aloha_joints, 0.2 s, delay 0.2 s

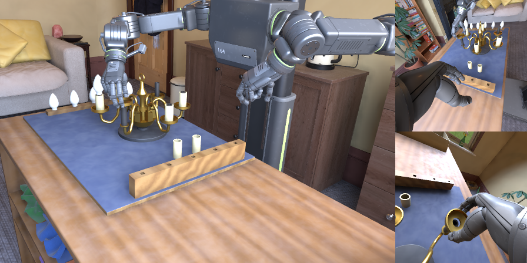R joints 78 37 -80 95 79 -56 19, 557 -51 173, -12 11 -99, 75 66 -2, 51, tips 12 4 104, 20 68 105, 5 68 105, -9 36 47, -19 35 43. L joints 131 83 -129 108 -53 73 160, 396 314 249, -40 -17 -90, -65 74 14, 37, tips 12 -14 105, 20 -64 106, 5 -64 106, -9 -34 55, -18 -33 50. Torso joints 704. Base. Camera 1094 820 521, -64 -65 -40, -73 69 4
[2.292, 1.443, -2.245, 1.878, -0.920, 1.274, 2.786, 0.46, 0.012, -0.014, 0.105, 0.020, -0.064, 0.106, 0.005, -0.064, 0.106, -0.009, -0.034, 0.055, -0.018, -0.033, 0.050, 1.364, 0.647, -1.398, 1.657, 1.373, -0.984, 0.329, 0.64, 0.012, 0.004, 0.104, 0.020, 0.068, 0.105, 0.005, 0.068, 0.105, -0.009, 0.036, 0.047, -0.019, 0.035, 0.043, 0.704, 0.000, 0.000, 0.000]

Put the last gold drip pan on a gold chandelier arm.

[2.292, 1.444, -2.245, 1.878, -0.920, 1.274, 2.786, 0.46, 0.012, -0.014, 0.105, 0.020, -0.064, 0.106, 0.005, -0.064, 0.106, -0.009, -0.033, 0.055, -0.018, -0.033, 0.050, 1.345, 0.647, -1.405, 1.656, 1.356, -0.966, 0.330, 0.45, 0.013, 0.017, 0.105, 0.019, 0.063, 0.105, 0.005, 0.063, 0.104, -0.009, 0.036, 0.047, -0.018, 0.035, 0.043, 0.704, 0.000, 0.000, 0.000]
